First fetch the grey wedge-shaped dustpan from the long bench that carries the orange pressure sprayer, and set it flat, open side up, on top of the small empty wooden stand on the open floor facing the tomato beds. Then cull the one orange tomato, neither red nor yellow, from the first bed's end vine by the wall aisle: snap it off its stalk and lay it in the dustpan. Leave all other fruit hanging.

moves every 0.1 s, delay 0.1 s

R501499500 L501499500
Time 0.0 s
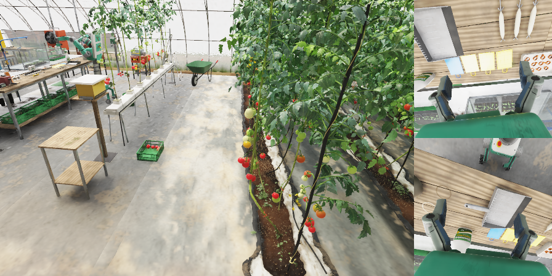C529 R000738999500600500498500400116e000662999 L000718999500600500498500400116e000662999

R501500499500499500500
R502501497501497501493
R503505494502492502500 L502498499
R503508490502488502487 L502498499
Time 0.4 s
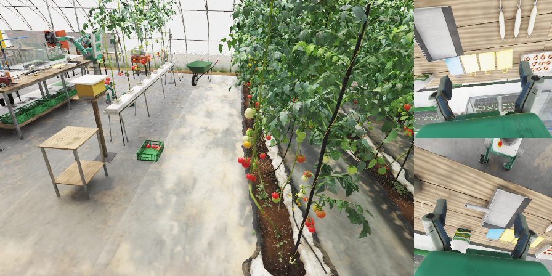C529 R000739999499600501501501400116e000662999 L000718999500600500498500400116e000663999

R503512488503485502500
R503514487503483503491
R504514487503482503500
R504513486503482503494e487504488
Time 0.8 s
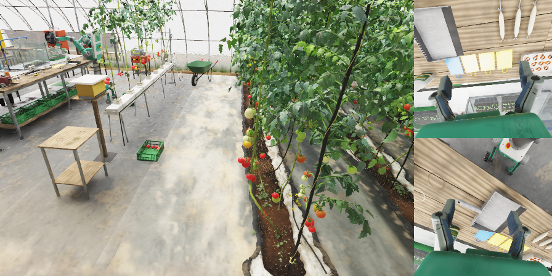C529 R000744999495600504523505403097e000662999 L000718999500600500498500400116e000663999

R504513487503483503500e486505488
R503514487503483503494e487504487
R503514487503483503500e489504486
R504514486503482503494e489504485
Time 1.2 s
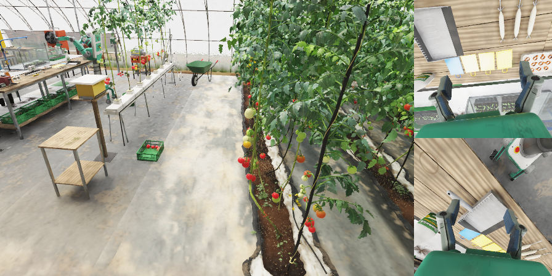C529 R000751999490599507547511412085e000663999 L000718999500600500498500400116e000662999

R504513486503482503500e489504485
R504513487503483503493e489504485
R504514487503483504500e490504485
R504514487503482504494
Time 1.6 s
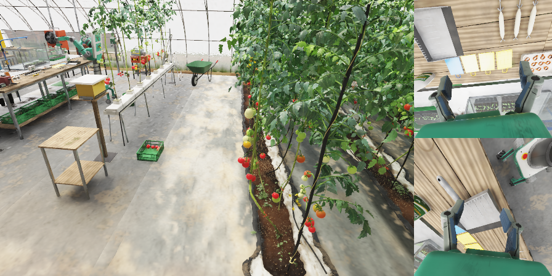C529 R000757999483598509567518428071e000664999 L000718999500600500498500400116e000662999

R504514487503482503500
R504513487503483503494
R503513487503483503500
R503514487503482503494e490507485
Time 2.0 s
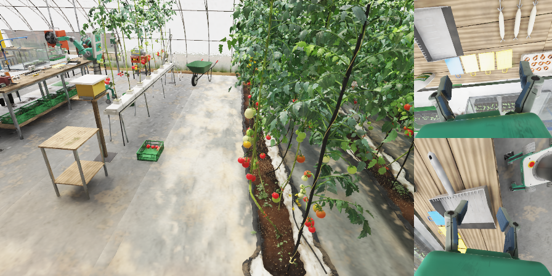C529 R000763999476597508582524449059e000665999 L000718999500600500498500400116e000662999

R504514487503482503500e490508485
R504514487503483503495e491507484
R504513488503483503500e492506484
R504512488503484503500e493506485
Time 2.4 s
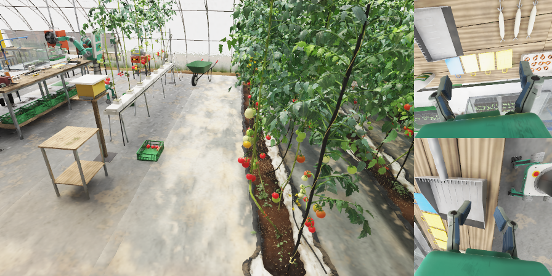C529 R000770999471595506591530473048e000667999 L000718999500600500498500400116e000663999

R503509491502487502500
R502506494501492501500
R501502498501496501500
R501500500500498501500
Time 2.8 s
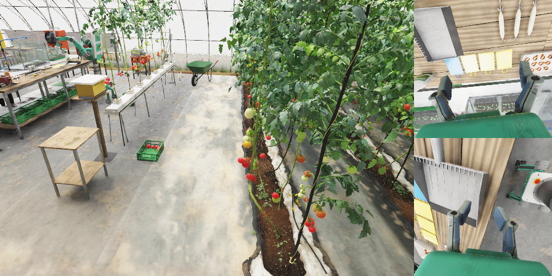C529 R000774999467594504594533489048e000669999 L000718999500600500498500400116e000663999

hold
hold
hold
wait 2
R502497501
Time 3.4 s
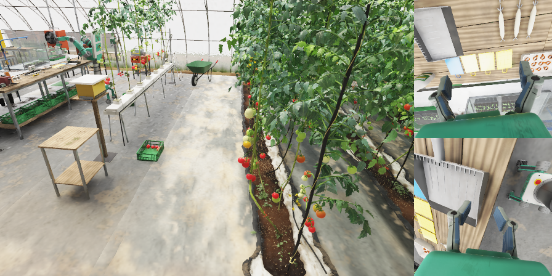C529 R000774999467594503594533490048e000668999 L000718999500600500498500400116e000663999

hold
hold
hold
R499504502500500500497
R496511502500500500493
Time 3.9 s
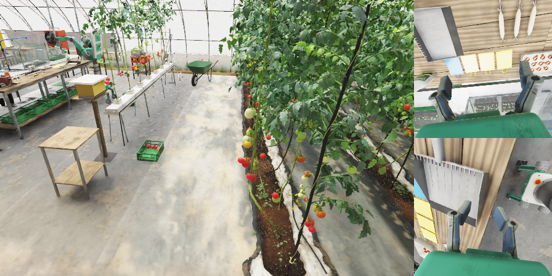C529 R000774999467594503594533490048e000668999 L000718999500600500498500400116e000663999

R491522503500499500500
R487529503500499500490e483518491
R488529503e483519492
R491524503500499500500e486517492
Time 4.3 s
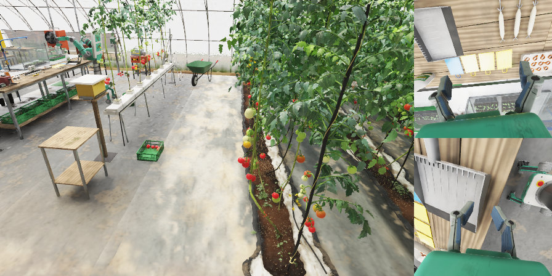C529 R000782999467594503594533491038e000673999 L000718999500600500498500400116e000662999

R494518502e490513494
R496512501e493510495
R498506502e496506498
R500501501500500501497e497503500
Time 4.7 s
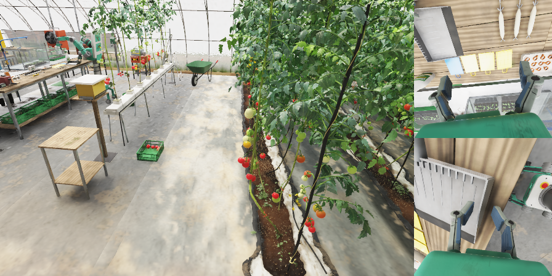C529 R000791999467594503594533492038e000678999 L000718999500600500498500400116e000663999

R502499501e498502500
R502498501500500500462
hold
hold
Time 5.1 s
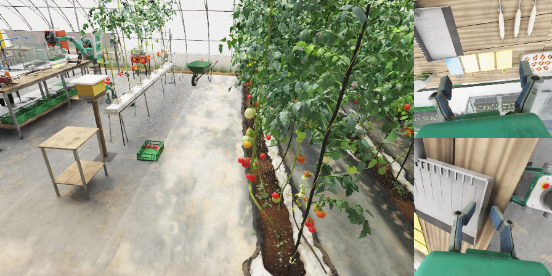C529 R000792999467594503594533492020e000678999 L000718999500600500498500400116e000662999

hold
hold
hold
R501494501
R501488501
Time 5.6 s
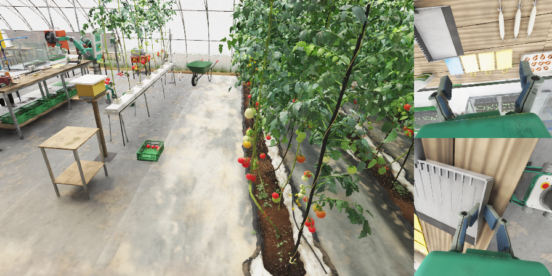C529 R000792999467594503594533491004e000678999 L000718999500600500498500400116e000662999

R501478501
R501468500
R501458500e514483518
R501453501e515484522
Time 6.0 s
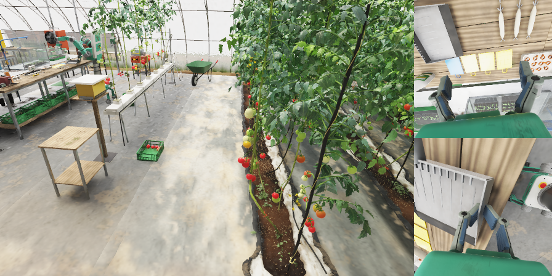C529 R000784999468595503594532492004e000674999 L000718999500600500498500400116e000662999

R501457501499500502500e514486520
R501463501e512489515
R501474500
R501483501
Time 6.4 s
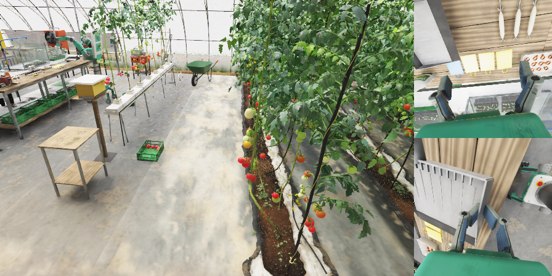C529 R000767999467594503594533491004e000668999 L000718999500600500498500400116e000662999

hold
R501496501
hold
hold
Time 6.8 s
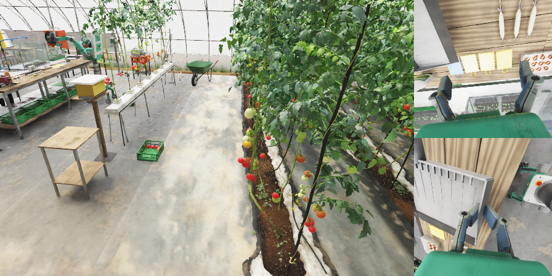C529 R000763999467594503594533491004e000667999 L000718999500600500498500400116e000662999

B500501501
R501498500500500502500 B500505502
B499512504
B498519507
B498525510
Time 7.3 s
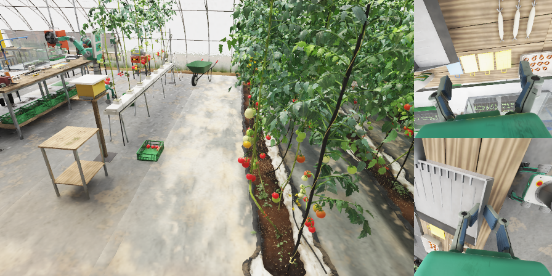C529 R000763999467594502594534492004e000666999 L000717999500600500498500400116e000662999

B498530512
B497536514
B496541516
B496546519
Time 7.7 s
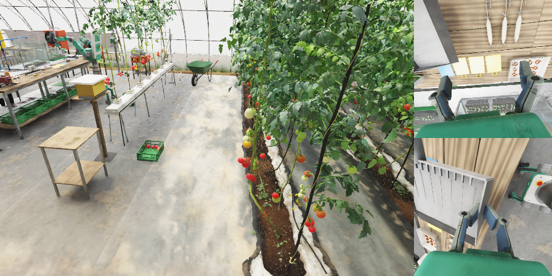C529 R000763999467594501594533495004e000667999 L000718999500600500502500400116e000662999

B495550521
B495555522
B494560524
B494563525
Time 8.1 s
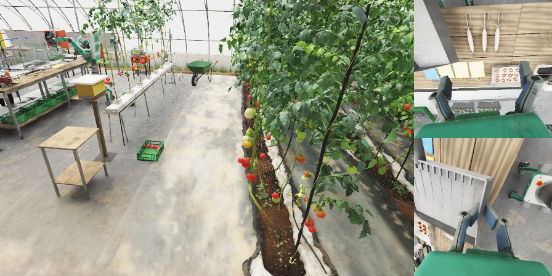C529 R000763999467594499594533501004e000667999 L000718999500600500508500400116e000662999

B493566526
B493569528
B493572529
B493573530
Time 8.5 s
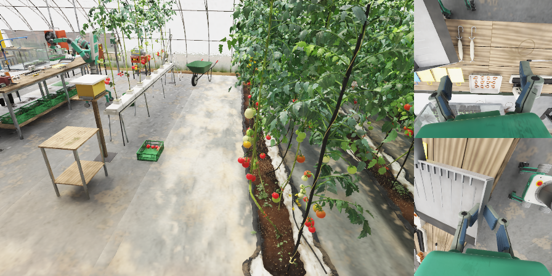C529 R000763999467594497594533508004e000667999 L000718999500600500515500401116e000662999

B492574530
B492575530
B492576530
B493576530
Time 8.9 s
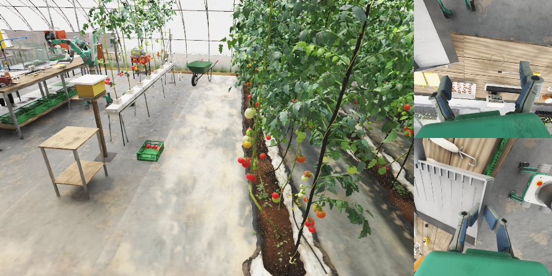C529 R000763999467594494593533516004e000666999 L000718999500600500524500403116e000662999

B493574530
R501498500 B493572530
B492571529
B493569528
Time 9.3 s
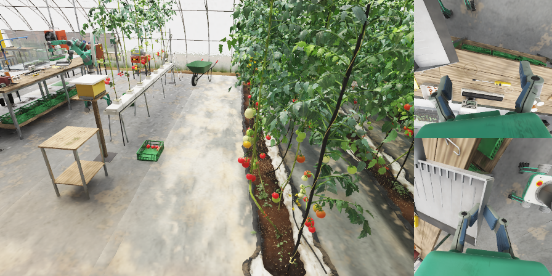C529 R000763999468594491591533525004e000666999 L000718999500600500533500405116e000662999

B493567527
B494563525
B494559524
B495555522
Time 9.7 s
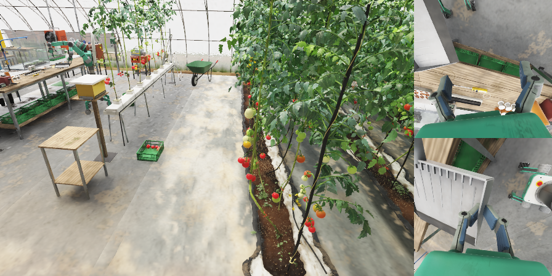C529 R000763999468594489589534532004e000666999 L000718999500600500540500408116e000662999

B495550520
B496546518
B496541517
B497536515
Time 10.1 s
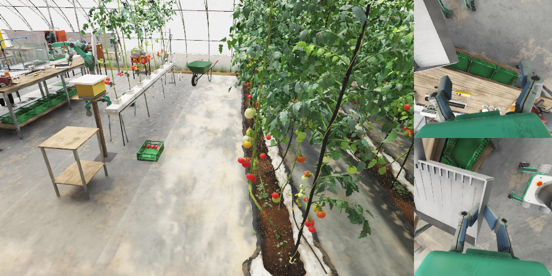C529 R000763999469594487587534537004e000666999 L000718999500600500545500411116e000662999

B498530512
B498524509
B498517507
B499511505
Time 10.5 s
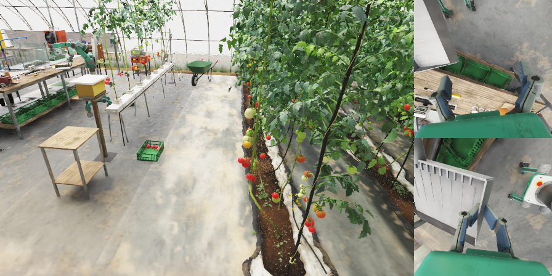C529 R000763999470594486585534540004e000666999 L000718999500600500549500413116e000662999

hold
B502503502
B506504504
B511509508
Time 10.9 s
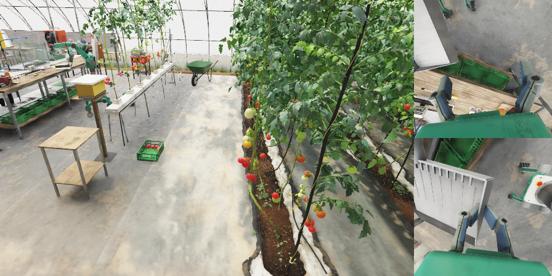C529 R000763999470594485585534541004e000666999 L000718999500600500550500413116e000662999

B516514511
B521518515
B526522518
B531525522
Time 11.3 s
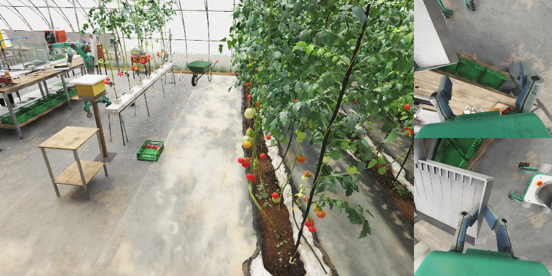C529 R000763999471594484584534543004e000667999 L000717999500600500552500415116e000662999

B535528525
B538531528
B542534531
B545537533
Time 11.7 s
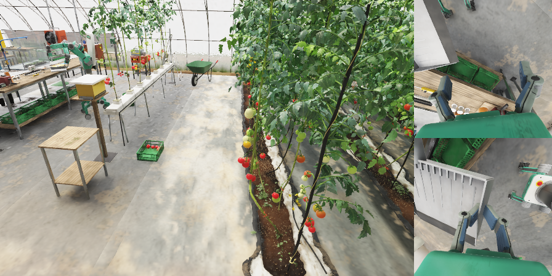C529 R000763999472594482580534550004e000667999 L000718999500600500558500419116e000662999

B548540535
B551543537
B553545539
B555547540
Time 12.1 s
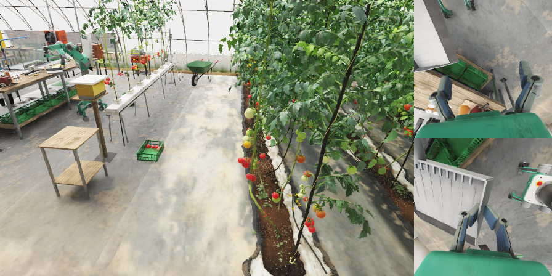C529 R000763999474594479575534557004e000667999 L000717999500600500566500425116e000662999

B556548541
B557549542
B557549542
B557548542
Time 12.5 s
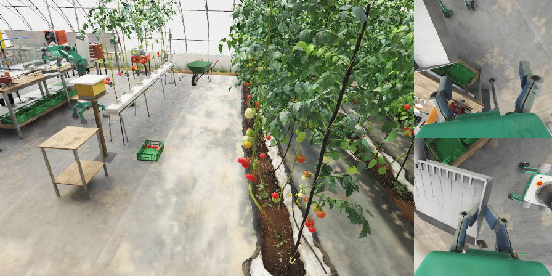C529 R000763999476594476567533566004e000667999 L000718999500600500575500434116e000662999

B557548542
B556548542
B556547541
B554545540
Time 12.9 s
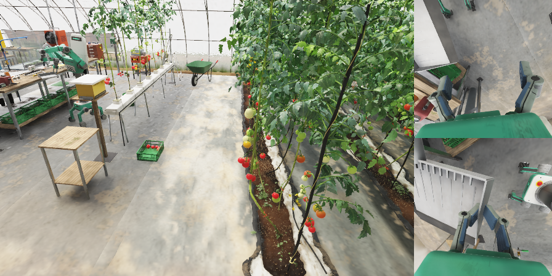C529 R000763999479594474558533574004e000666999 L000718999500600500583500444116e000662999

B551543538
B549542536
B547539534
B543536531
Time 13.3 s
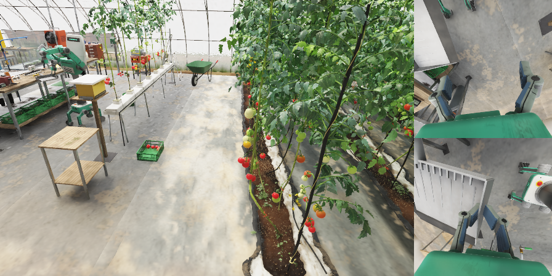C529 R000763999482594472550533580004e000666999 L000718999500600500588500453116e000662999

B539533529
B536530526
B532526523
B527522520
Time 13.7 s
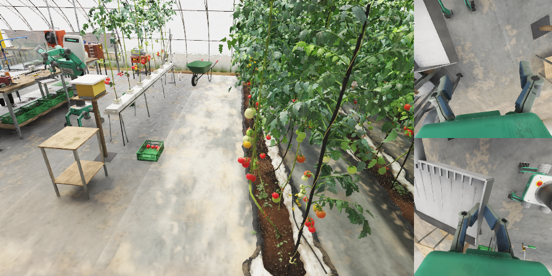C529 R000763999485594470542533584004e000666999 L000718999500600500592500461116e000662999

B522518516
B518514513
B513510509
B508506506
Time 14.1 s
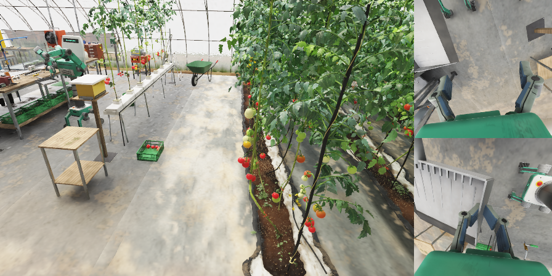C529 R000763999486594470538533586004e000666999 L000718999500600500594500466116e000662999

B504503503
B504501502
B508499503
B515499506
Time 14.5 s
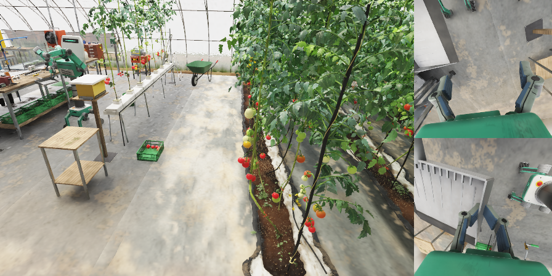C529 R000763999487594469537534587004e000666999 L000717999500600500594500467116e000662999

B522499508
B529499511
B534499513
B540499516
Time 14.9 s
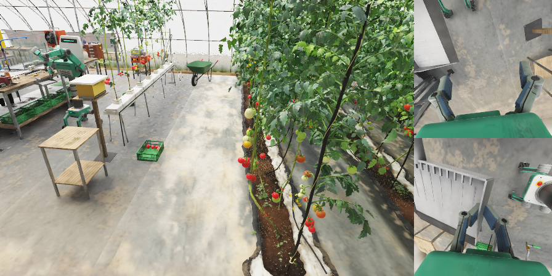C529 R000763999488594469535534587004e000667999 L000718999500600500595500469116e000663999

B545498518
B550498519
B554498521
B559498523
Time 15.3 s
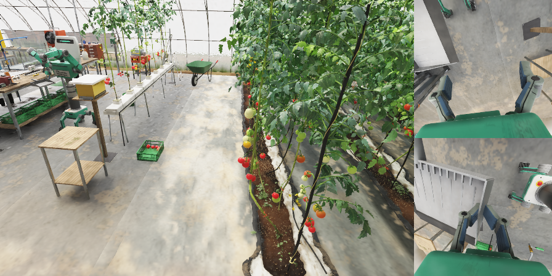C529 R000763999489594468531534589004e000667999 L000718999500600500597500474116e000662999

B563498525
B566498526
B569498527
B572498528
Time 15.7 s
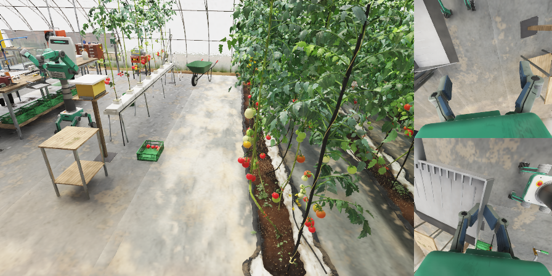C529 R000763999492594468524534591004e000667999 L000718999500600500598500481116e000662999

B573498529
B574498529
B575498529
B576498530
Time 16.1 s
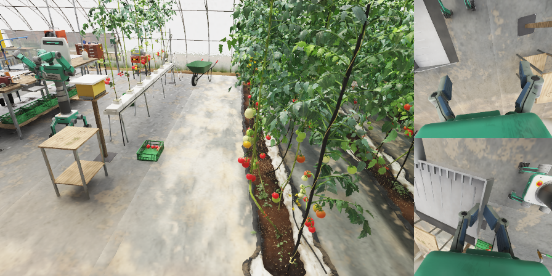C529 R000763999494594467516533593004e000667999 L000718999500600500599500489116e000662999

B576498530
B575498529
B573498528
B571498528
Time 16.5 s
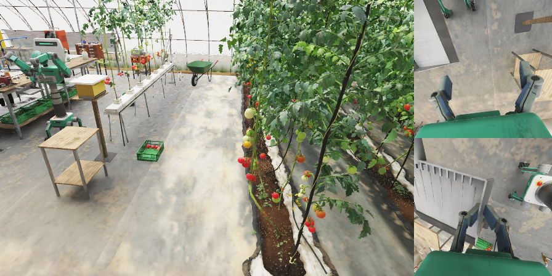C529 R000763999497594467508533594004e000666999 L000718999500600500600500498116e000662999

B569498527
B566498526
B562498524
B558498523
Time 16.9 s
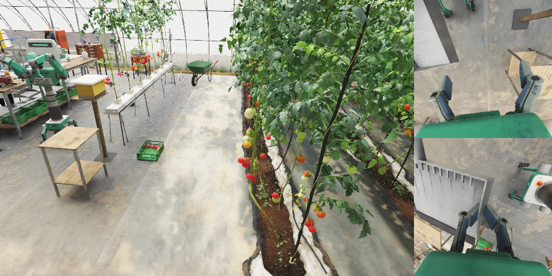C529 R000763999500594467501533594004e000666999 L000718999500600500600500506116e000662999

B554499521
B550499520
B545498518
B539498516
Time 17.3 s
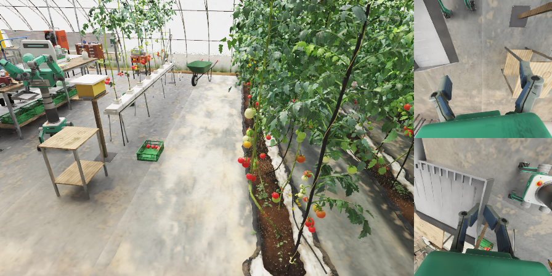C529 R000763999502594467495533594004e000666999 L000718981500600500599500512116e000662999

B533499513
B528499511
B522499508
B515499506
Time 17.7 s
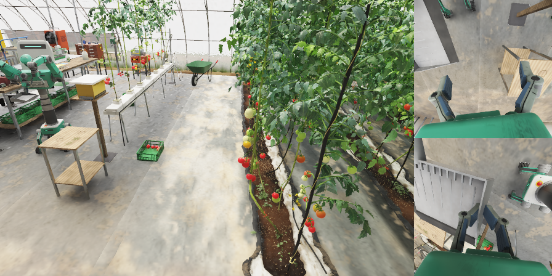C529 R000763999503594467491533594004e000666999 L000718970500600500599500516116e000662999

B509500504
B504499502
B504498503
B509494506
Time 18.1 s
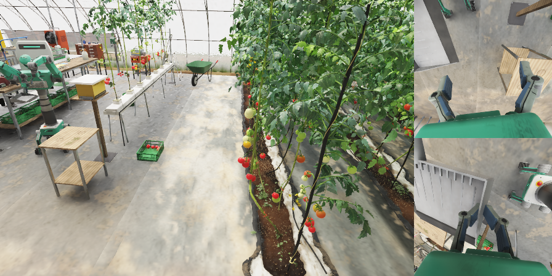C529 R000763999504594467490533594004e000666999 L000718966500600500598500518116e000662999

B515491511
B521487516
B527484520
B533480523
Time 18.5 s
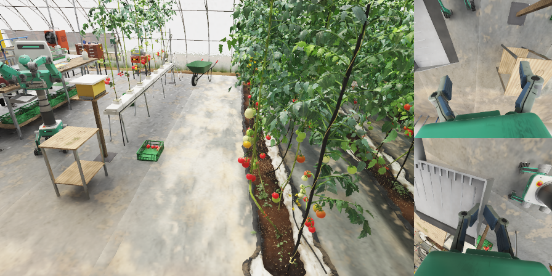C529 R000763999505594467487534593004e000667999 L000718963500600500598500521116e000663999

B538478527
B543475531
B548473535
B552471537
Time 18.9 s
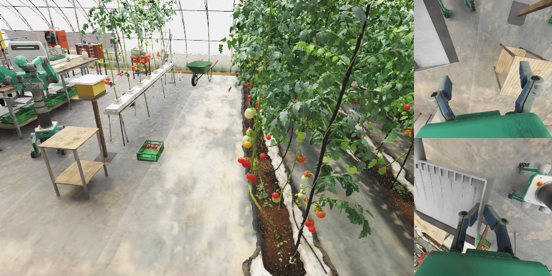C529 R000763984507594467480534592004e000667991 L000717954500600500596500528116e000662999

B555469540
B558468542
B560466544
B562465545
